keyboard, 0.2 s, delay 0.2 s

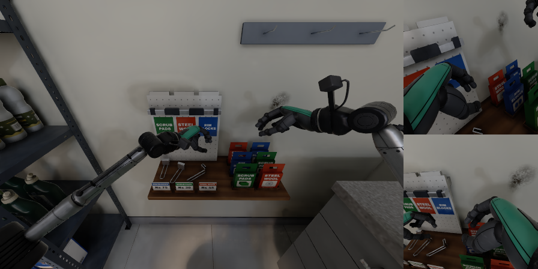R 192 224 381, -69 69 20, 15 -14 98, 20, tips 15 29 124, 24 64 125, 7 64 125, -10 40 66, -21 39 60. L 17 328 436, 57 78 24, -33 49 -80, 26, tips 15 -26 125, 23 -67 126, 6 -67 126, -10 -40 66, -21 -39 60. Base. Head 0 22. Camera 515, 0 54 84, 100 0 0

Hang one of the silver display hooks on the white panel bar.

L> a3 f25 w5 k1 e6 l1 x1
